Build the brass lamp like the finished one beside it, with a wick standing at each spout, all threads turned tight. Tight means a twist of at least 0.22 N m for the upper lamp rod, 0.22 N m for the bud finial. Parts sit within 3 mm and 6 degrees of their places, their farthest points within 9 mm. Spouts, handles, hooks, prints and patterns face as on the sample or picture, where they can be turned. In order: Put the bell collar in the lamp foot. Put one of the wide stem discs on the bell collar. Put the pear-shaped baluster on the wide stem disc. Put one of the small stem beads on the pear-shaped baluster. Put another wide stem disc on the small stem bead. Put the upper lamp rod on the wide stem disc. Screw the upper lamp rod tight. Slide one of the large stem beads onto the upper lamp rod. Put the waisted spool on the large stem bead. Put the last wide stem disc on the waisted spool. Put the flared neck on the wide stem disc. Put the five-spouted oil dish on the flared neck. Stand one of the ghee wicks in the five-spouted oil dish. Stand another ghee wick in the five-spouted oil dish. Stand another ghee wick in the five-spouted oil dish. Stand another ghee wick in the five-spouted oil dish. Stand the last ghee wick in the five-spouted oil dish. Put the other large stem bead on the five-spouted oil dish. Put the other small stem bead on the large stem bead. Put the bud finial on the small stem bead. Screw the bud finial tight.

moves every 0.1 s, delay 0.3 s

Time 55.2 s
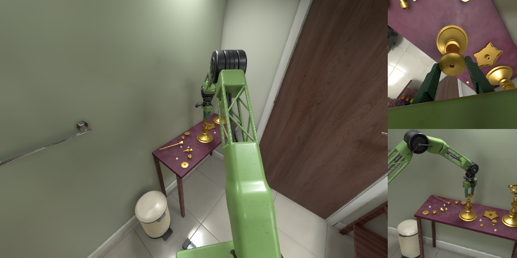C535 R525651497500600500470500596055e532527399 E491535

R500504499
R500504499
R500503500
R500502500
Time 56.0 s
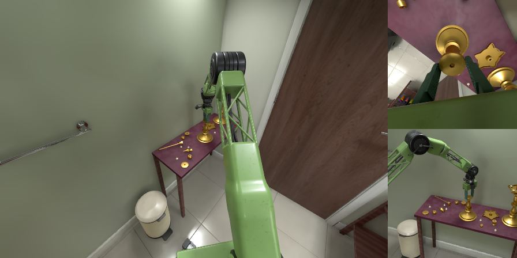C535 R525654497500600500470500596055e532528400 E491535

R500509500
R500507500
hold
hold
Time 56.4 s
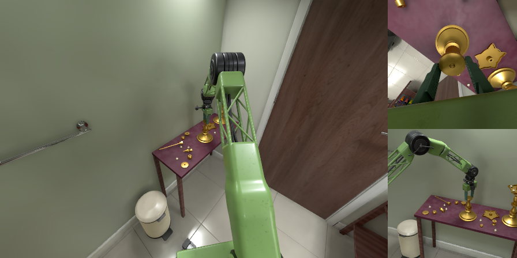C535 R525657497500600500470500596055e532529401 E491535

R500501500500500500510
R500501500500500500509
hold
hold
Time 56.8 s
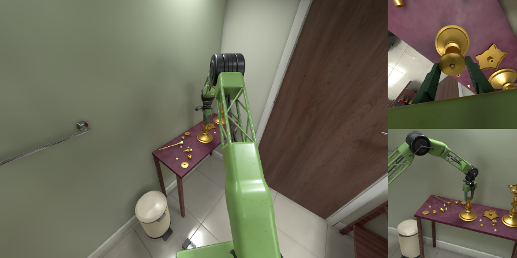C535 R525658497500600500470500596055e532530402 E491535

R500499500
R500493500
R499487499
R493486497500500499500
R485490494500499498500
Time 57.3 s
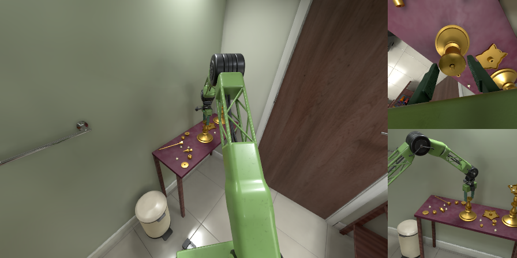C535 R525658497500600500470500596064e532530402 E491535

R475500490500499497500
R468511486500499496500
R462520485501499496500
R460523483501499496500
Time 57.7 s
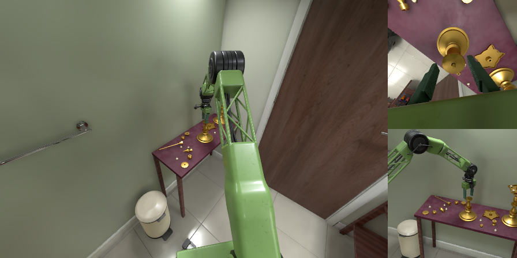C535 R521653496502600500470500595064e530527399 E491535

R461525484501498495500
R461528485501498495500
R462530484501498496500
R464531485502498497500
